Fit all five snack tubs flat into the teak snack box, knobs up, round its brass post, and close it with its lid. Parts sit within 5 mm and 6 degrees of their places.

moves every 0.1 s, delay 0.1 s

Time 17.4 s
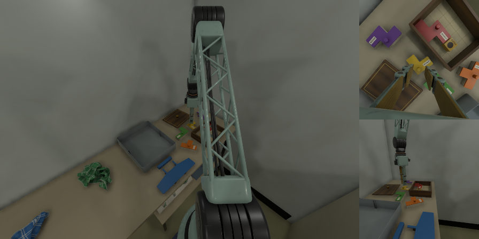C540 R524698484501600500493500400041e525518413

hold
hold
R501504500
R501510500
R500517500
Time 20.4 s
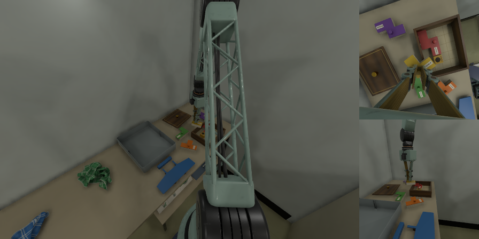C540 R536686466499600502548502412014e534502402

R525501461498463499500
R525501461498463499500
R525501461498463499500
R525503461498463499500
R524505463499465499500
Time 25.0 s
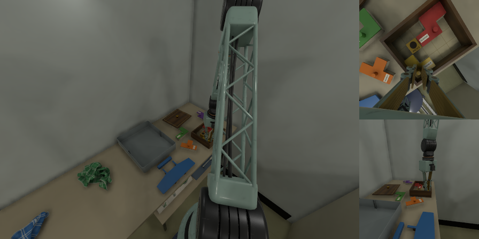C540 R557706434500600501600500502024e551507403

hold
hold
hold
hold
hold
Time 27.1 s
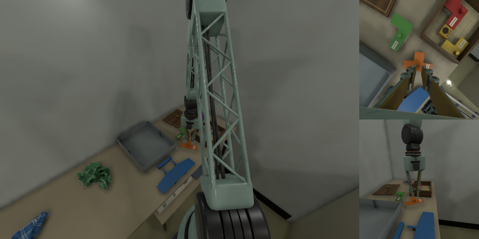C540 R517698423501600501596499471018e519498398

R500500501
hold
hold
hold
R500505500500500500522
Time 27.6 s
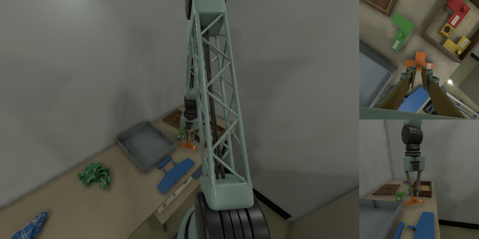C540 R517698423500600500596500471018e519498398

R500510500
R500517500
R500521500
R500519500
R500513500
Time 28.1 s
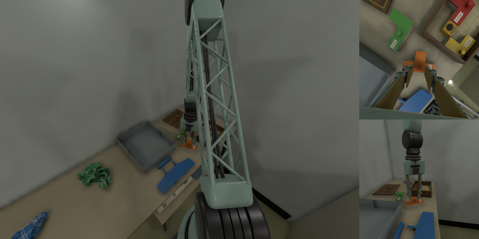C540 R517705423500600500596500471040e519505404

R500505500
hold
hold
hold
R500500500500500500460
hold
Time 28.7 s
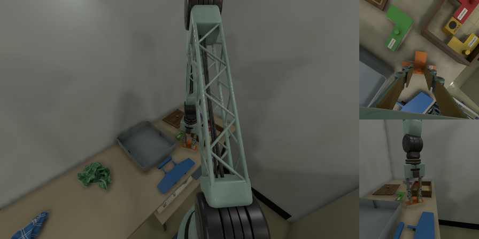C540 R517707423500600500596500471040e519506404

hold
hold
hold
hold
hold
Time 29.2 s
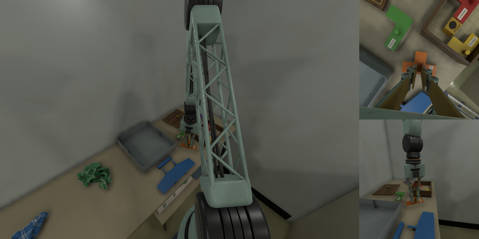C540 R517707423500600500596500471014e519506405

hold
R500498500
R500493500
R500484500
R500473500
R502465502500497500500
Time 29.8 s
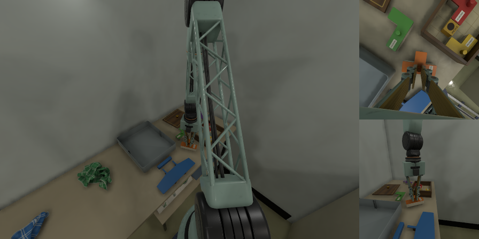C540 R517699423500600501596500472014e519501400

R507463505499492500500
R514468510499483500500
R522477516499473500500
R528487522500466500500
R530496523500464499500
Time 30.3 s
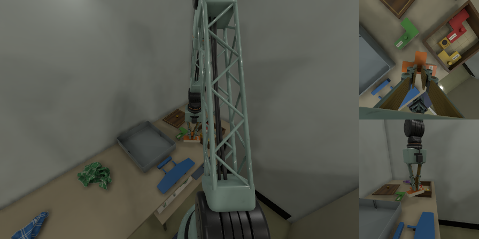C540 R526687429499600500600501508014e527490392

R530500523501464499500
R529500522501464499500
R530500521501464499500
R530500522501464499500
R530500523502463499500
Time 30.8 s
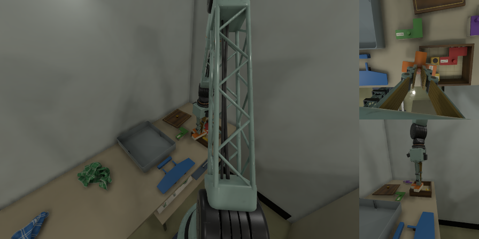C540 R541687441499600499573502568014e538494394

R531499523502463499500
R531500522501463499500
R531500523501463499500
R530500523501462499500
R531500523502462499500
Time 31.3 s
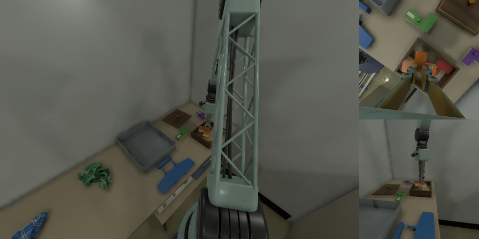C540 R557687453499600499513501599014e549499397

R531501523502463499500
R531501523501463499500
R531502523501462499500
R530506522501464499500
R526509519502468499500
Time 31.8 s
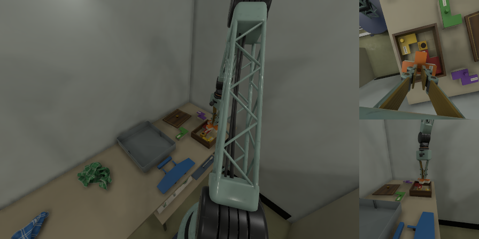C540 R573688465499600498447501585014e558506401

R518508514502477499500
R511507508502486499500
R505503504501494499500
hold
hold
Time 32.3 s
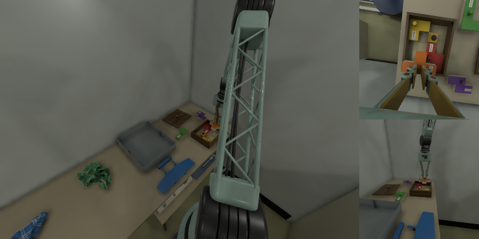C540 R579691469500600500429500570014e562510403

hold
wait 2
R500501500
R501503500501500500500
R501504500
R500505500
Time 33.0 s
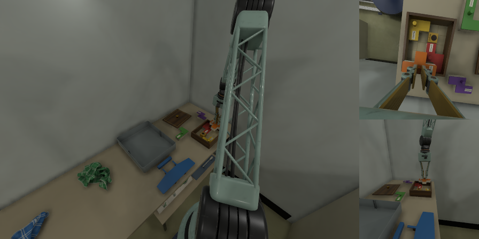C540 R579692469500600500429500570014e562510403

R499505500
R500505500
R500505500
R500505500
R500505500
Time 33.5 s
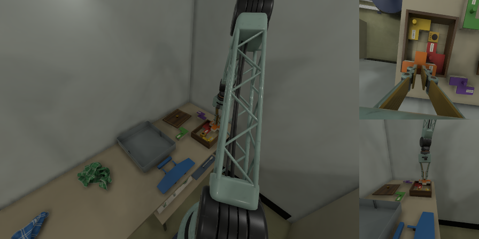C540 R579695469500600500429500570014e562512405

R500505500
R500505500
R500505500
R500505500
R500505500
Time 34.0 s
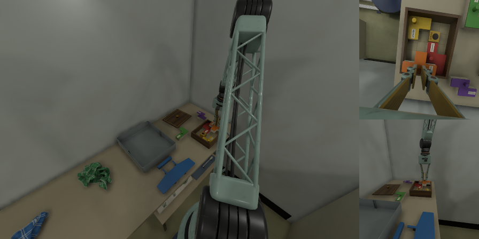C540 R579697469500600501429500570014e563514406

R500505500
R500505500
R500506500
R500506500
R500505500
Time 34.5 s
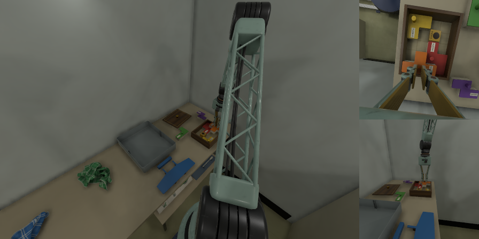C540 R579700469500600500429500570014e563516407

R500505500
R500505500
R500505500
R500505500
R500505500
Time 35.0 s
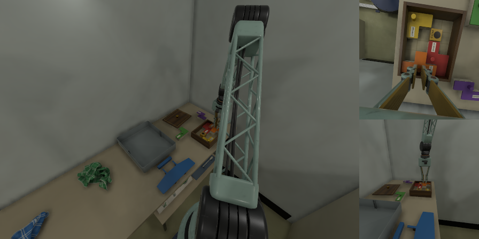C540 R579703469500600500429500570014e563518409

R500505500
R500505500
R500504500
hold
hold
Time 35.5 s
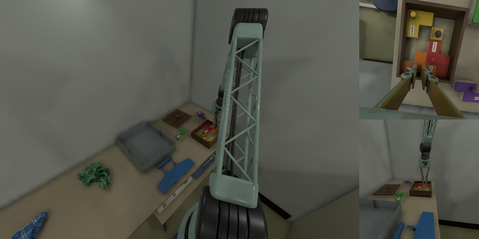C540 R579705469500600500429500570014e563520410

R500501499500500500526
hold
hold
R500500500
hold
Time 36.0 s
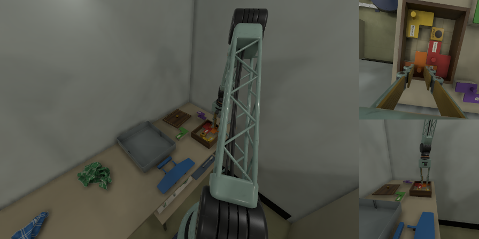C540 R579706469500600500429500570040e563520410

hold
hold
R500497500
R500492500
R499484501
R498479503
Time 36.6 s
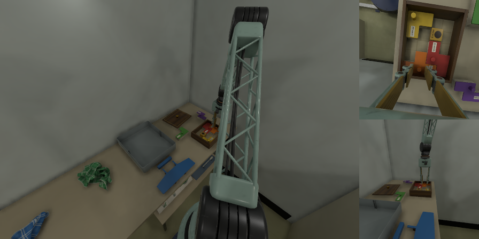C540 R579702469500600501429500570040e563517408

R494478510
R489481519500499500500
R481488532
R475494542499499500500
R470499550
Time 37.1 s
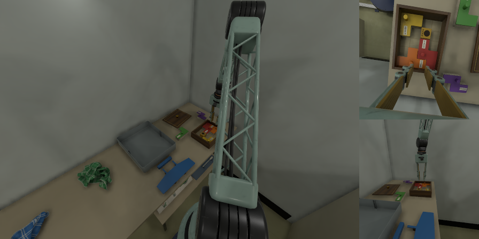C540 R571694481500600500428500569040e556517410

R468501554500499500500
R467501555
R467503553502498500500
R471507548
R476509540
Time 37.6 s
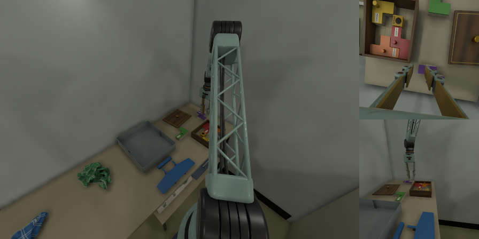C540 R555695508501600498426502568040e544533421

R484509528
R490506517
R496503508503499501500
hold
hold
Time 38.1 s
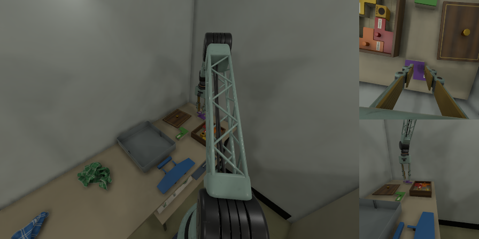C540 R550698517500600499426501567040e541541424

hold
R500504500
R500510500
R500518500
R500522500
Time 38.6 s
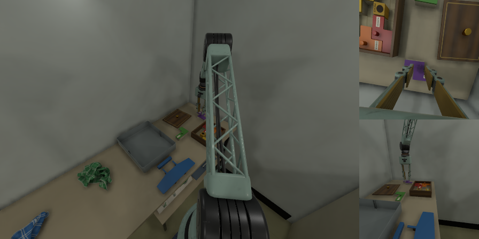C540 R550702517500600500426500567040e542543425

R500519500
R500513500
R500505500
R500502500
hold
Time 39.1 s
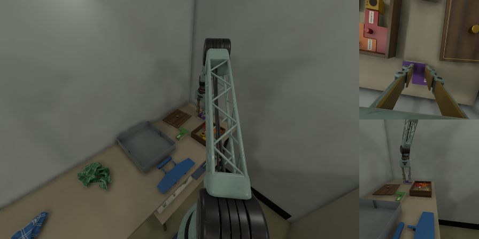C540 R550707517500600500426500567040e542547426

hold
R500501500500500500460
hold
R500500500
hold
hold
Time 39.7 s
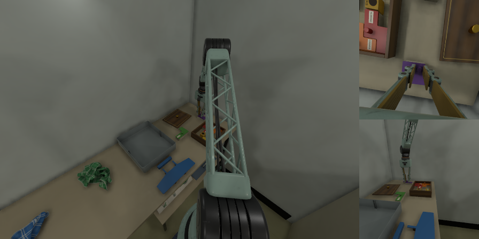C540 R550707517500600500426500567015e542546426

hold
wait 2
R500498500
R500493500
R500484500
R500473500
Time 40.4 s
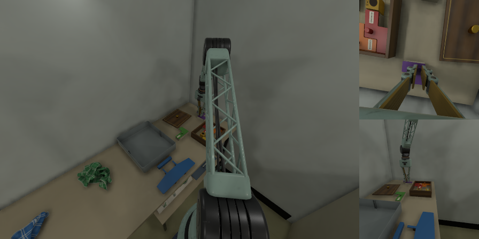C540 R550706517500600500426500567014e542544425

R501465496500503500500
R503462489499508500500
R505467478499516500500
R508475464499525501500
R510486453499534501500
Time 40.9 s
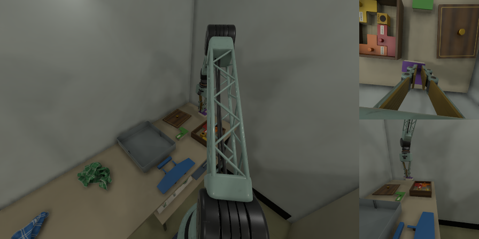C540 R551689510500600502438499579014e543526417

R512493445498540501500
R513498440497543501500
R514500439497544500500
R514501439497544500500
R513503440497543500500
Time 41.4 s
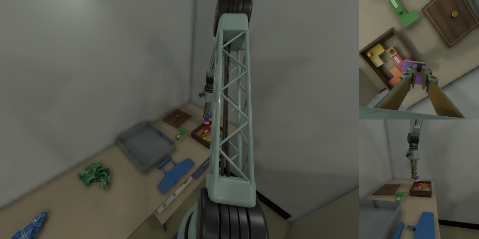C540 R558686481500600503509497600014e548508405

R513505443497540501500
R511508450497536501500
R508509462497528501500
R505508476497518500500
R503505488497509500500
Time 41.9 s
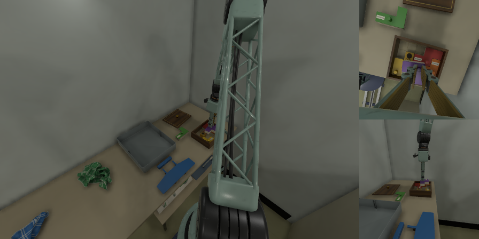C540 R564690456500600502566498575014e553501399

hold
R500501499499501499500
R500500500
hold
hold
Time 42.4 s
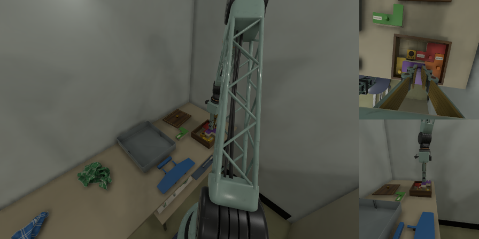C540 R564690454500600500570499571014e553502399

hold
R500502501500501501500
R500504501
R500505501
R500505500
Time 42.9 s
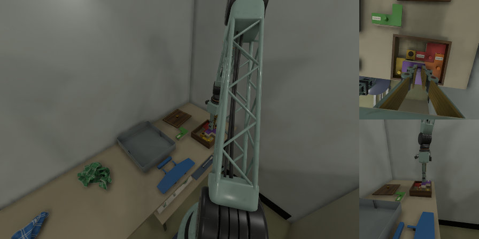C540 R564692454499600500571500571014e554503400

R500505500
R500506500
R500505500
R500505500
R500505499
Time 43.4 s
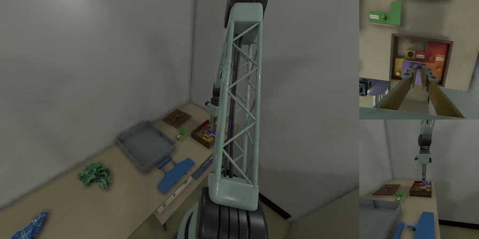C540 R564695454499600500571500571014e554505401

R500506500
R500506500
R500505500
R500505500
R500505500
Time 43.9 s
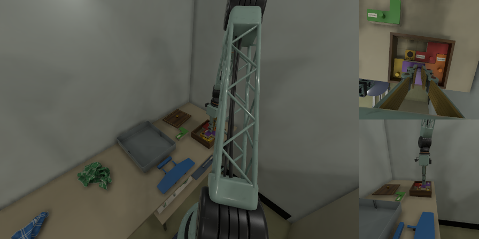C540 R564698454499600500571500571014e554507403

R500506500
R500505500
R500505500
R500505500
R500505500
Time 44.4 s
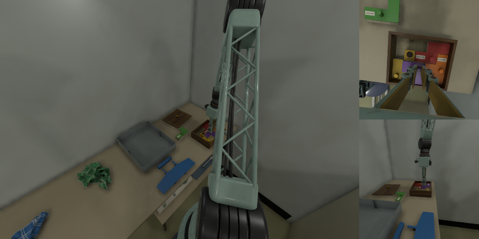C540 R564701454499600500571500571014e555509405

R500505500
R500506500
R500506500
R500506500
R500505500
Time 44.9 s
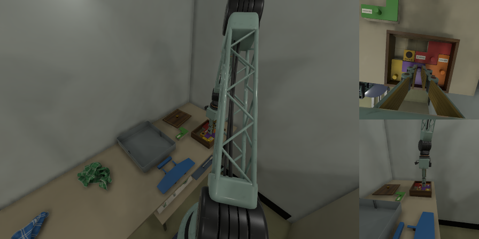C540 R564704454499600500571500571014e555512406

R500505500
R500504500
hold
hold
R500500500
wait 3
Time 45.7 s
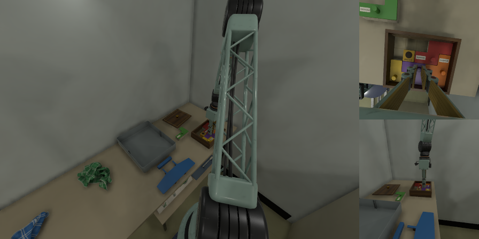C540 R564705454500600500571500571014e555513407

R500500500500500500526
hold
hold
hold
hold
hold
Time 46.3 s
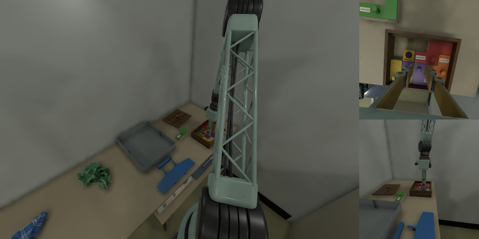C540 R564705454500600500571500571040e555513407

R500499500
R500496500
R500491500
R499483500
R494479500
R483479500
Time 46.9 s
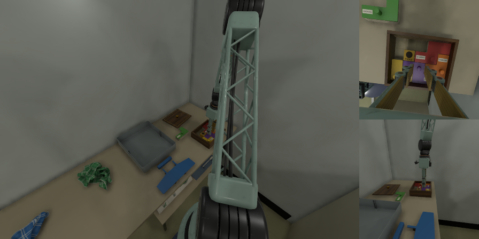C540 R564700454500600501571500571040e554508404

R470484501
R455491501
R444496502500499500500
R437499503
R435500503499499500500
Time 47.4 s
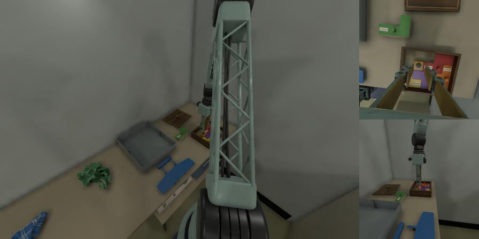C540 R539694455501600501570499571040e536503403

R435502502499499501500
R437504502
R444506502500499502500
R455508502
R470507502500499502500
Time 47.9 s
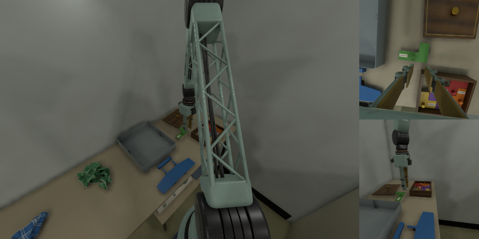C540 R511696455501600500569499572040e514506404

R484505501
R494503500
hold
hold
hold
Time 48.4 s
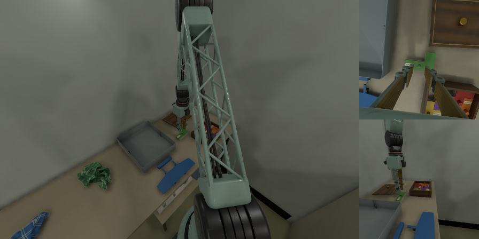C540 R505698456500600500569500573040e511507404

R500504500
R500509500
R500517500
R500521500
R500519500
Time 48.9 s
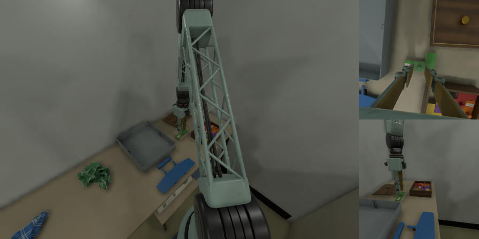C540 R505703456500600500569500573040e511512408

R500513500
R500505501
hold
R500501500
hold
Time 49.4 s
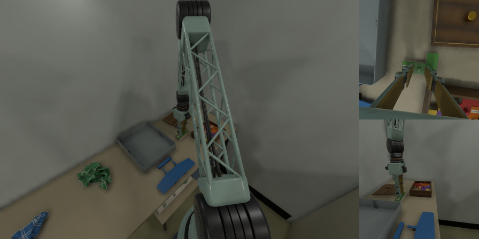C540 R505707456500600500569500573040e511514409

hold
hold
hold
R499499500
hold
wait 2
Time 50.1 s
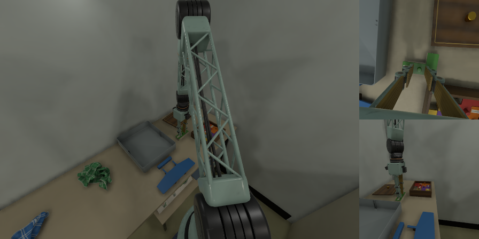C540 R505707456500600500569500573040e511514409

R500501500500500500460
hold
hold
hold
hold
hold
